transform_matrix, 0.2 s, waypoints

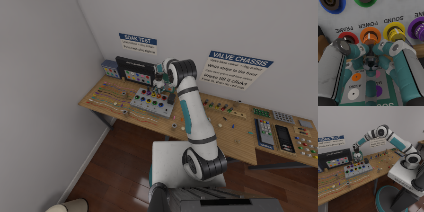R 686 174 133, 0 0 -100, 100 5 0, 21, tips 0 -19 146, 17 -6 146, 11 15 146, -11 15 146, -18 -6 146. Base. Camera 11 186 903, 55 -1 -84, -2 -100 0
matrix: -0.049 0.999 0.005 0.686 0.999 0.049 -0.004 0.174 -0.004 0.005 -1.000 0.133; gripper: 0.021; thumb: 0.000 -0.019 0.146; index: 0.017 -0.006 0.146; middle: 0.011 0.015 0.146; ring: -0.011 0.015 0.146; little: -0.018 -0.006 0.146
base: 0.000 0.000 0.000

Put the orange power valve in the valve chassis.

matrix: -0.049 0.999 -0.001 0.683 0.999 0.049 -0.006 0.174 -0.006 -0.002 -1.000 0.116; gripper: 0.006; thumb: 0.000 -0.005 0.139; index: -0.002 0.001 0.134; middle: -0.002 -0.002 0.134; ring: 0.002 -0.001 0.134; little: 0.003 0.001 0.133
